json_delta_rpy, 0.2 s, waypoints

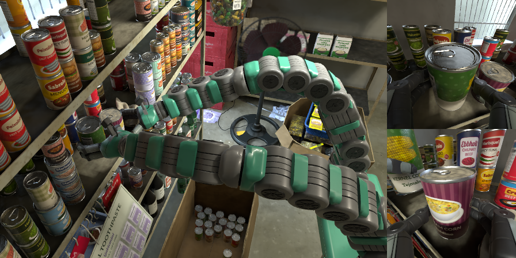R 893 -43 1201, 86 44 -26, 46 -89 0, 64, tips 0 -42 145, 12 38 147, -12 39 146. L 906 71 1271, 84 -42 -36, -45 -89 0, 63, tips 0 40 145, 12 -40 147, -12 -41 146. Camera 531 680 1919, 10 -73 -68, -99 -14 0

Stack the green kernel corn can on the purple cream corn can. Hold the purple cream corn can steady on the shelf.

{"right": {"position": {"x": -0.3, "y": -0.1, "z": 0.5}, "rotation": {"roll": -0.3, "pitch": -0.2, "yaw": -0.3}, "grip": 0.39, "thumb": {"thumb_x": 0.0, "thumb_y": 32.2, "thumb_z": -8.8}, "index": {"index_x": 0.0, "index_y": -25.1, "index_z": -5.9}, "middle": {"middle_x": 0.0, "middle_y": -26.1, "middle_z": -5.0}}, "left": {"position": {"x": -2.8, "y": -16.8, "z": 41.0}, "rotation": {"roll": 0.1, "pitch": 0.1, "yaw": 1.6}, "grip": 0.39, "thumb": {"thumb_x": 0.0, "thumb_y": -32.5, "thumb_z": -8.8}, "index": {"index_x": 0.0, "index_y": 26.0, "index_z": -4.9}, "middle": {"middle_x": 0.0, "middle_y": 26.0, "middle_z": -5.0}}}
